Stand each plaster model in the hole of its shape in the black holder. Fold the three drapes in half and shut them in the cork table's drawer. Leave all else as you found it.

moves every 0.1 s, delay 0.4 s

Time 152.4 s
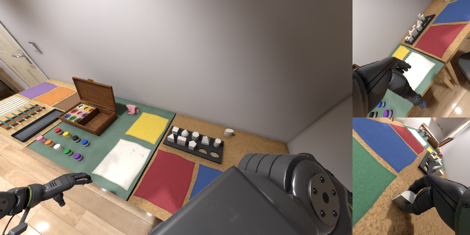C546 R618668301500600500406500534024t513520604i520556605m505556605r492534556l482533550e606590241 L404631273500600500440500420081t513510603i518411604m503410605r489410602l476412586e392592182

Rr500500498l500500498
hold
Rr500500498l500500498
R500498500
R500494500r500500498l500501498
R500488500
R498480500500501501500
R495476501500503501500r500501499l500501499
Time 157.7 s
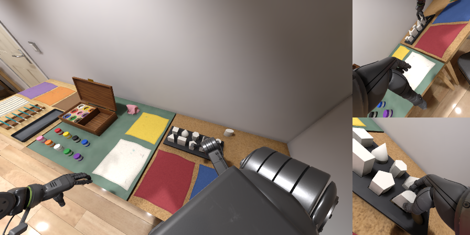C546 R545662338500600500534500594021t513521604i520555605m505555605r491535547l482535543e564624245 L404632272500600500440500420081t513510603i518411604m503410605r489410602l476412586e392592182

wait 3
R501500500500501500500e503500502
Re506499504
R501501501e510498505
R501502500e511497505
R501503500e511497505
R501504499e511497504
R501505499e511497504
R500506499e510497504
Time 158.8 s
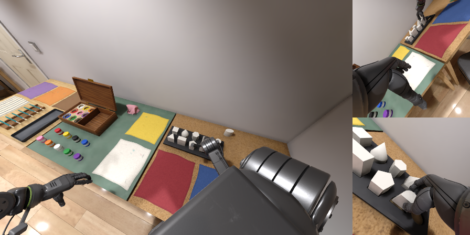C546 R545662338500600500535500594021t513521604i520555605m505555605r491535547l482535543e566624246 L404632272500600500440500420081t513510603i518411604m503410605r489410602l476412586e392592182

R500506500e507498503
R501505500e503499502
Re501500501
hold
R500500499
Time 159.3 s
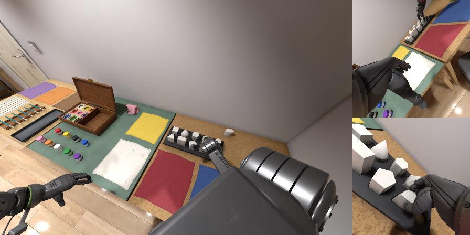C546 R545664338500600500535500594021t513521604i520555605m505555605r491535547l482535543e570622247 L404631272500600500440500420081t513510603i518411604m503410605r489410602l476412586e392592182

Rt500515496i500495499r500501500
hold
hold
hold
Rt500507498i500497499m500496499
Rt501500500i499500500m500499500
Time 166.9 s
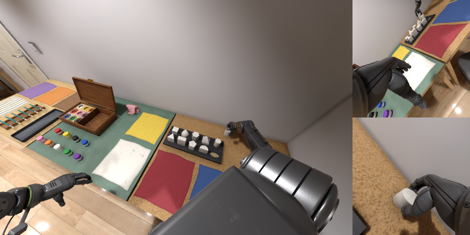C546 R596667372500600500514500599038t513514604i520563605m505565605r492534555l482533550e592607276 L404631272500600500440500420081t513510603i518411604m503410605r489410602l476412586e392592182

Rt500499500i499500500m500494500
Rt500503499i499499499m500498499
Rt501510498i499496499m500497498r500500499l500500499
Rt501516497i499493499m500495498r500500497l500500498
Rt501517497i499493499m499494498
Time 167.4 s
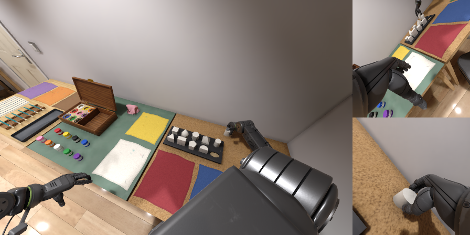C546 R596667372500600500514500599029t513517605i521558606m505558606r492534555l482533550e592607276 L404631272500600500440500420081t513510603i518411604m503410605r489410602l476412586e392592182

Ri499492498m499493497l501500498
Rr500500498l501500498
R500499499r500500498
Rm500493498r500500498l500500498
hold
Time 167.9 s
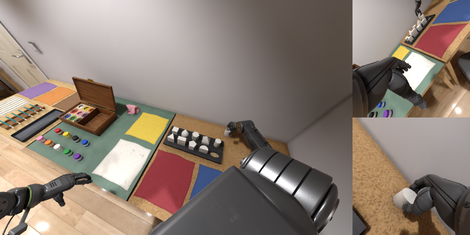C546 R596667372500600500514500599027t513519604i520558605m505558605r492533553l482533548e592607276 L404631272500600500440500420081t513510603i518411604m503410605r489410602l476412586e392592182

Rt501516496r500500498l500500498
R500498499
R500494499
R499488498r500501498l500501499
R499480495
R498476488500501500500
R495481475500502500500
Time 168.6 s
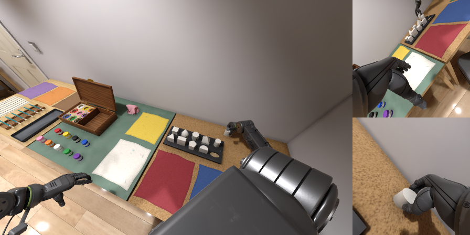C546 R596667372500600500514500599027t513518605i520558605m505557605r492533549l482533545e592607275 L404631272500600500440500420081t513510603i518411604m503410605r489410602l476412586e392592182

R493490461500504500500
R491496452500505500500r500501499l500501499
R491498449500505500500
R490499448500505500500
R490500448500505500500e494501450
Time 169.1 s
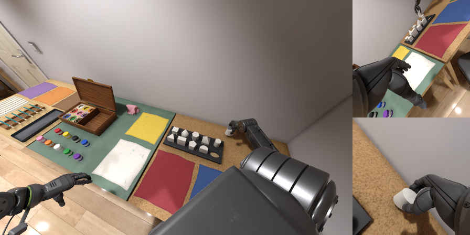C546 R595660367500600500515500599027t512518605i520558605m505557605r492534548l482534544e595606271 L404631272500600500440500420081t513510603i518411604m503410605r489410602l476412586e392592182

R490500448499505500500r499501500
R490500448499505500500
R489500448499505500500
R485500451500505500500
R475500462500505501500e484497466
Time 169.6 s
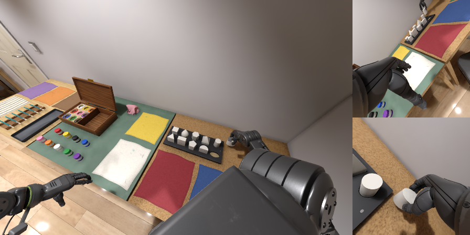C546 R590659346500600501523499597027t512518605i520558605m505557605r492535547l482535543e593609250 L404631272500600500440500420081t513510603i518411604m503410605r489410602l476412586e392592182

R464501477500505501500e490499483
R457501495499505501500e494506503
R454501509499504500500e488516516
R454501517500504500500e481523523
R457502518500503500500e482521526
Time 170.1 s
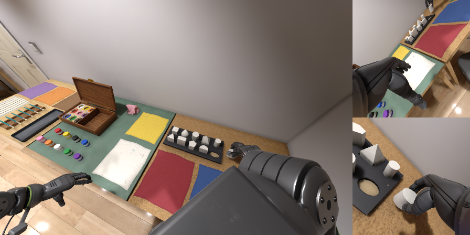C546 R585659327501600501529499596027t512518605i520558605m505557605r491536547l482535543e587608230 L404631273500600500440500420081t513510603i518411604m503410605r489410602l476412586e392592182

R470504512e489514519
R485506506
hold
R500503500
hold
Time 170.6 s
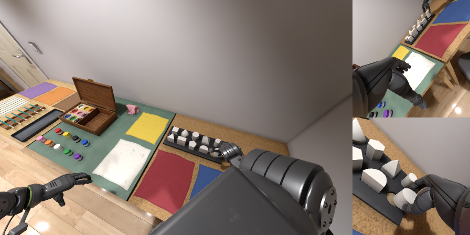C546 R564660330500600500536499593027t512518605i520558605m505557605r491536547l482535543e581614235 L404632272500600500440500420081t513510603i518411604m503410605r489410602l476412586e392592182

hold
hold
hold
hold
hold
R502500499
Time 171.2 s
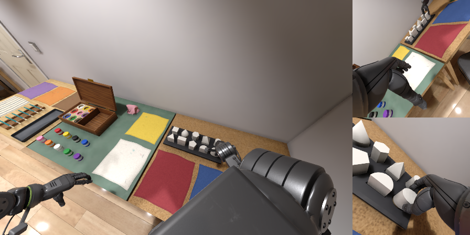C546 R562662331500600500536500593027t512518605i520558605m505557605r491536547l482535543e579616238 L404631273500600500440500420081t513510603i518411604m503410605r489410602l476412586e392592182

hold
hold
hold
R500499500
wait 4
R501500500
R501501500500499500500
R501503500
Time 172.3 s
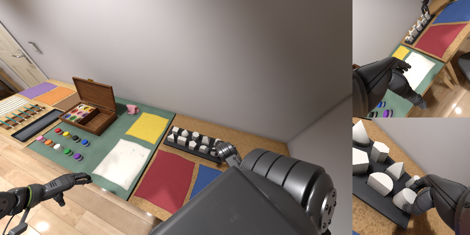C546 R562662331500600500536500593027t512518605i520558605m505557605r491536547l482535543e580616238 L404631273500600500440500420081t513510603i518411604m503410605r489410602l476412586e392592182

R501505499
R501506499
R501505499
R501504500
R500504500
hold
R500501499
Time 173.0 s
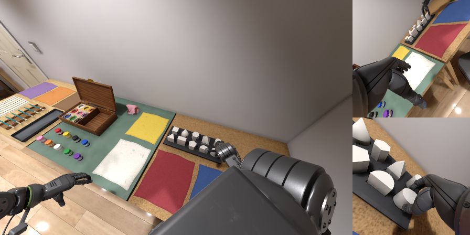C546 R562664331500600500535500594027t512518605i520558605m505557605r491536547l482535543e580616238 L404631273500600500440500420081t513510603i518411604m503410605r489410602l476412586e392592182

hold
hold
hold
hold
hold
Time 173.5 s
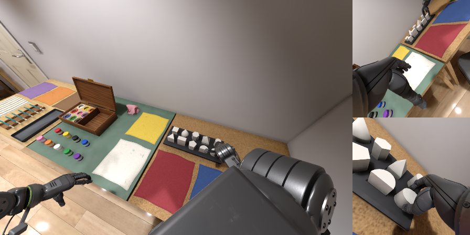C546 R562665331500600500535500594027t512518605i520558605m505557605r491536547l482535543e579616238 L404631273500600500440500420081t513510603i518411604m503410605r489410602l476412586e392592182

R501500499t500508498i500496499m500497499
Rt500499500i500499500m500499500
Ri500501500m500501500
Rt500499500i500502500m500502500
Rt500499500i500503500m500503500
Rt500498500i500503500m500503500
Rt500493500i500508500m500509500r500500502l500499502
Rt500494500r500499503l501498503
Ri500505500r500499506l500499503
Rr500499505
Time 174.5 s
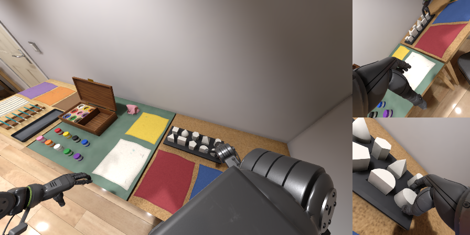C546 R562665331500600500535500594031t512516605i520559605m505559605r491536547l482535543e579616238 L404631273500600500440500420081t513510603i518411604m503410605r489410602l476412586e392592182

Ri500501500r500500503l500500501
Rr500500502l500500501
hold
Rt500501500l500500501
Rr500500501l501500501
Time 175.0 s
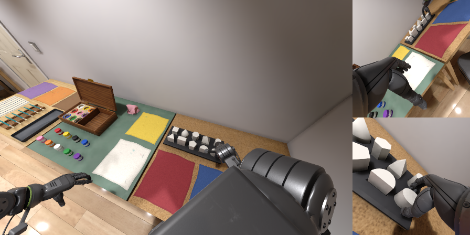C546 R562665331500600500535500594046t512510605i520568605m505569606r491534552l481534546e579616238 L404631273500600500440500420081t513510603i518411604m503410605r489410602l476412586e392592182

Rl501500501
Rl500500501
Rl500500501
R501499500l500500501
R500495500
R500490500
R500483499
R501478498
R501475495500497500500
R502474491500493500500
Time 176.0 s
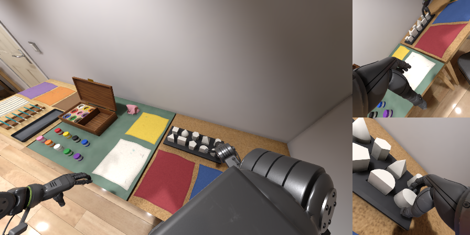C546 R562664331500600500535500594046t512510605i520568605m505569606r491534555l482534549e579616238 L404631273500600500440500420081t513510603i518411604m503410605r489410602l476412586e392592182

R503475485500487500500
R503476481500484501500e531471485
R502480480500484501500
R502485484500487501500
R501491490
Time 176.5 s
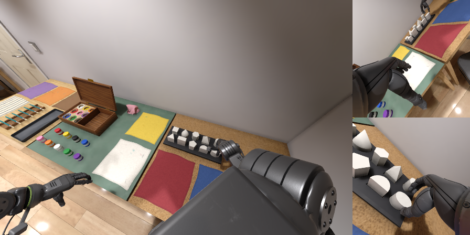C546 R562656330500600500532500595046t512510605i520568605m505569606r491534555l482534549e582614237 L404631273500600500440500420081t513510603i518411604m503410605r489410602l476412586e392592182

R501496495500496500500
hold
hold
hold
B499501498
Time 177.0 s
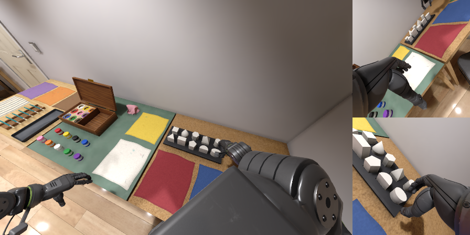C546 R563648323500600501513500599046t512510605i520568605m505569606r491534555l482534549e592603232 L404632273500600500440500420081t513510603i518411604m503410605r489410602l476412586e392592182

B496503491
B493506481
B489510470
B485514460
B481517451
B479519444
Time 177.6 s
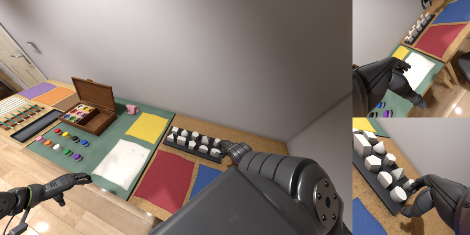C546 R563648323500600500512500599046t512510605i520568605m505569606r491534555l482534549e593603231 L404632272500600500440500420081t513510603i518411604m503410605r489410602l476412586e392592182

R500499499 B476522436
B474525430
B472527425
B471528421
B470529418
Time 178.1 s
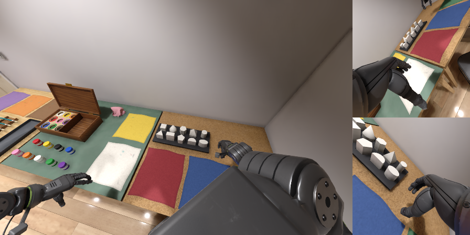C546 R563648323500600500512500599046t512510605i520568605m505569606r491534555l482534549e593603227 L404632272500600500440500420081t513510603i518411604m503410605r489410602l476412586e391592183

B470529417
B470529418
B471528420
B472527422
B473526426
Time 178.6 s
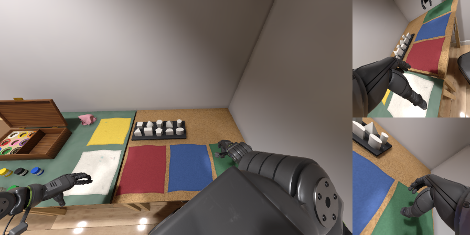C546 R563648323500600500512500599046t512510605i520568605m505569606r491534555l482534549e593603231 L404632273500600500440500420081t513510603i518411604m503410605r489410602l476412586e392592182

B475524432
B477521439
B480518447
B483515455
B486512464
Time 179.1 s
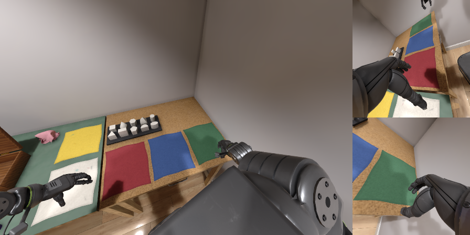C546 R563648323500600501512500599046t512510605i520568605m505569606r491534555l482534549e593603232 L404632273500600500440500420081t513510603i518411604m503410605r489410602l476412586e392592182

B490509474
B494505485
hold
hold
B500500500
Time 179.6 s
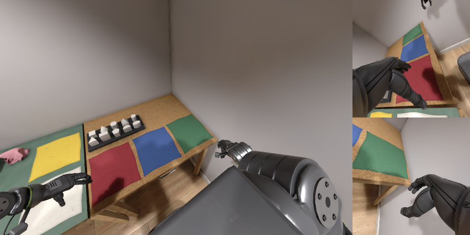C546 R563648323500600501512499599046t512510605i520568605m505569606r491534555l482534549e593603230 L404632273500600500440500420081t513510603i518411604m503410605r489410602l476412586e392593183

hold
hold
hold
hold
hold
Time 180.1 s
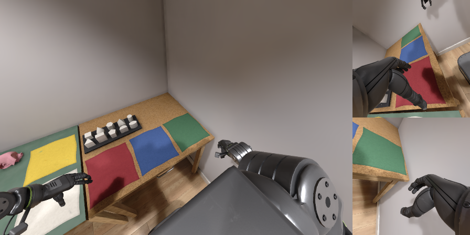C546 R563648323500600500512500599046t512510605i520568605m505569606r491534555l482534549e593603231 L404632273500600500440500420081t513510603i518411604m503410605r489410602l476412586e392592182

R500501500500499499500
R500505499500496497500e499501501
R498513499499490492500e497504502
R496522498499482485500e495507503
R493532497498473478500e492509505
R490540495497464472500e490511506
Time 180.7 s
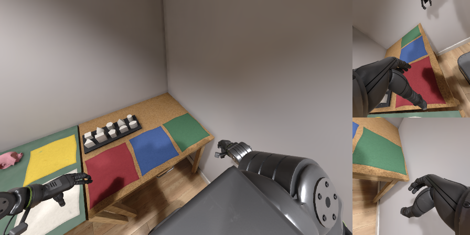C546 R563648323500600500511500599046t512510605i520568605m505569606r491534555l482534549e593603231 L404632273500600500440500420081t513510603i518411604m503410605r489410602l476412586e392592182

R485546494497455466500e488513508
R479550492497446460500e486515509
R471551491497438456500e485516510
R463550489498431452500e484516511
R454546488500425449500e483516512
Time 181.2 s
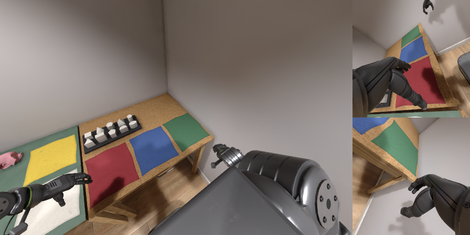C546 R561660322528596503476504597046t512510605i520568605m505569606r491534555l482534549e591606233 L404632273500600500440500420081t513510603i518411604m503410605r489410602l476412586e392592182

R445542485504421448500e483515512
R437536482507419449500e484514512
R432531477509419451500e485512512
R430526473512422454500e486511512
R432522468514426458500e487509511
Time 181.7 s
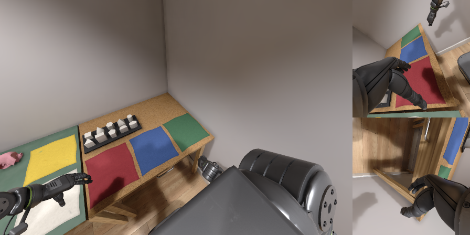C546 R550679320562566543423541549046t512510605i520568605m505569606r491534555l482534549e584613237 L404632273500600500440500420081t513510603i518411604m503410605r489410602l476412586e392592182

R438518465515433464500e489508510
R446514465515442470500e491506509
R457511468513453477500e494505507
R470508475510465484500e496503506
R482505484507478490500e498502504
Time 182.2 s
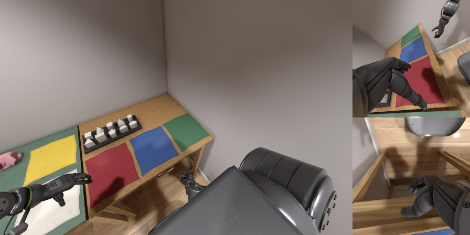C546 R516691311496521598468592479046t512510605i520568605m505569606r491534555l482534549e576618242 L404632273500600500440500420081t513510603i518411604m503410605r489410602l476412586e393592182

R492502492e500500502
R498500497501496499500e500500501
hold
hold
hold
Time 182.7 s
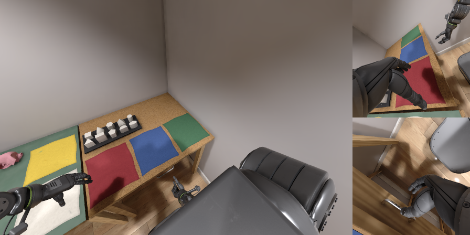C546 R499695300447514584507599488046t512510605i520568605m505569606r491534555l482534549e573620244 L404632273500600500440500420081t513510603i518411604m503410605r489410602l476412586e393592182

Rt500499500i500502500
Rt500494500i500507501m500504500r500499505l501499502
Rt500487501i499511501m499511501r500502525l502496512
Rt500483499i498516499m499517500r497526544l499509534
Rt501486498m498516500r496549540l494538539
Ri499508498m499510499r498547520l492555522
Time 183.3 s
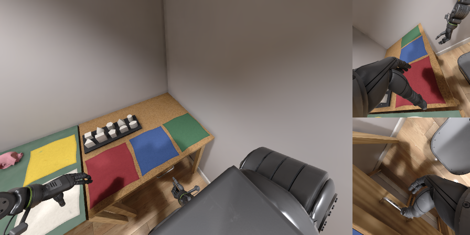C546 R499695299446514583507599488046t512510605i520569605m505569606r491534555l482534549e573620245 L404632273500600500440500420081t513510603i518411604m503410605r489410602l476412586e393592182

Rr501532502l496541503
Rr502515498l500520494
Rl500508496
hold
Rl500502499
